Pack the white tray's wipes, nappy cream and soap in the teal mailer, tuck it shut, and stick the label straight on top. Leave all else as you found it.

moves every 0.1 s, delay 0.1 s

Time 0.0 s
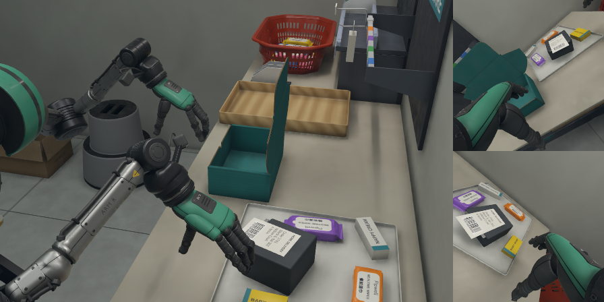C530 R493648416500600500597500475096t515488623i521606624m504606625r487607622l472604602e417628358 L469643519500600500403500525096t515512623i521394624m504394625r487393622l472396602e389650553

hold
R503497494
R509492485
R515486474
R520482465
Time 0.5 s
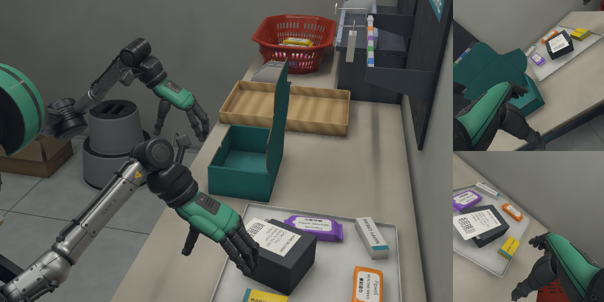C530 R496645410500600500597500475096t515488623i521606624m504606625r487607622l472604602e417626357 L469643519500600500403500525096t515512623i521394624m504394625r487393622l472396602e389650553

R522480461
R522480461
R518483468
R513488477
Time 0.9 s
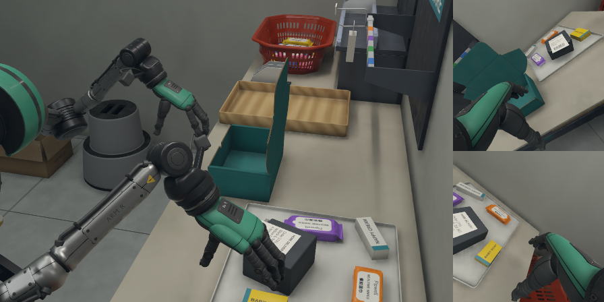C530 R505637395499600500597501475096t515488623i521606624m504606625r487607622l472604602e417621354 L469643519500600500403500525096t515512623i521394624m504394625r487393622l472396602e389650553

R508493487
R503497495
hold
hold
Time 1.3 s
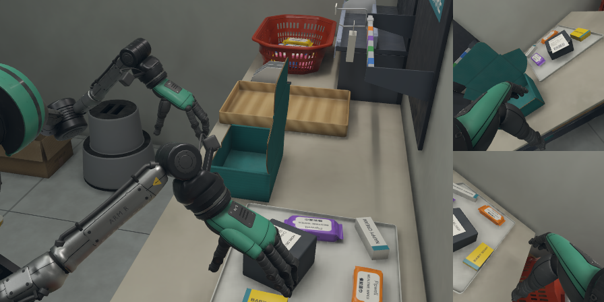C530 R507635392500600500597500475096t515488623i521606624m504606625r487607622l472604602e417620354 L469643519500600500403500525096t515512623i521394624m504394625r487393622l472396602e389650553

hold
B500502500
B501508500
B503517500
B505526500
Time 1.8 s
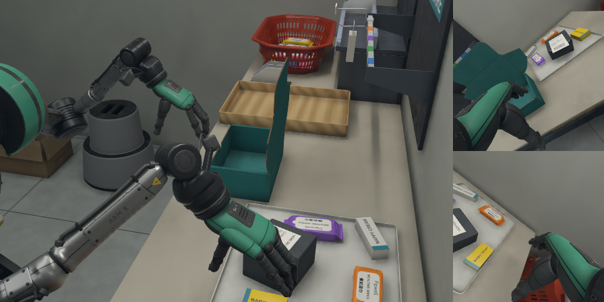C530 R508635393500600500597500475096t515488623i521606624m504606625r487607622l472604602e418620356 L469643520500600501403500525096t515512623i521394624m504394625r487393622l472396602e390650556

B506535500
B507542500
B508548500
B509554500
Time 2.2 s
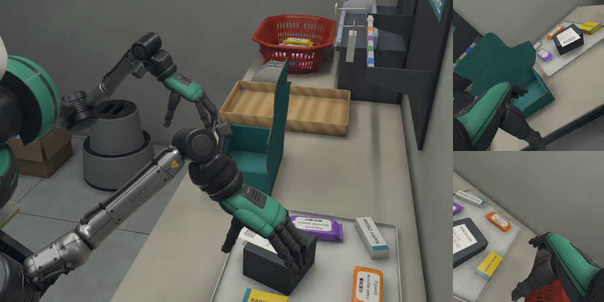C530 R514635408500600500597500475096t515488623i521606624m504606625r487607622l472604602e425620372 L476643535500600501403500525096t515512623i521394624m504394625r487393622l472396602e397650571

B510559500
B511563500
B511566501
B511568501
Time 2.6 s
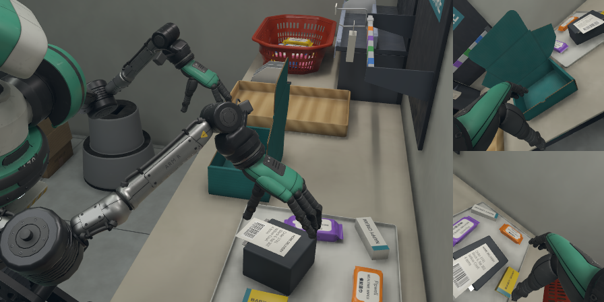C530 R525635431500600500597500475096t515488623i521606624m504606625r487607622l472604602e436620396 L487643558500600501403500525096t515512623i521394624m504394625r487393622l472396602e408650596

B511569500
L499499500 B511568500
B511567500
B511564500
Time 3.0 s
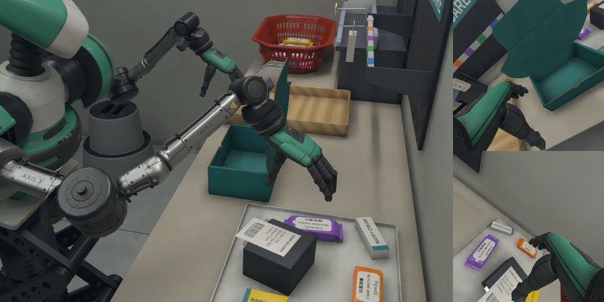C530 R537635459500600500597500475096t515488623i521606624m504606625r487607622l472604602e448620423 L498643586500600500403500525096t515512623i521394624m504394625r487393622l472396602e419650622

B510560500
B509555500
B508549500
B507542500
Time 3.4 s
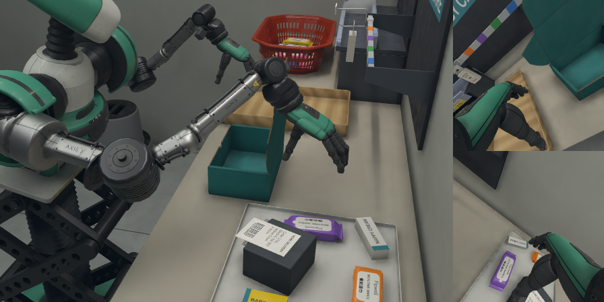C530 R547635482500600500597500475096t515488623i521606624m504606625r487607622l472604602e457620445 L508643609500600500403500525096t515512623i521394624m504394625r487393622l472396602e429650644

B506535501
B505527500
B503519500
B502510500
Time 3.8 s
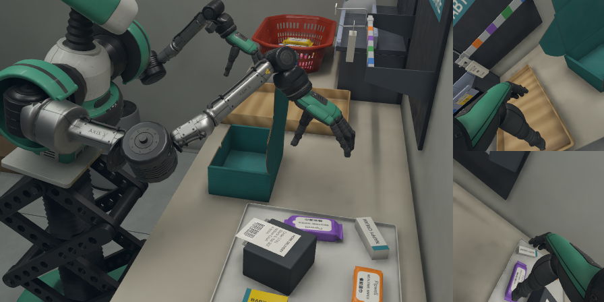C530 R553635495500600500597500475096t515488623i521606624m504606625r487607622l472604602e462620457 L514643622500600500403500525096t515512623i521394624m504394625r487393622l472396602e434650656

hold
hold
hold
hold
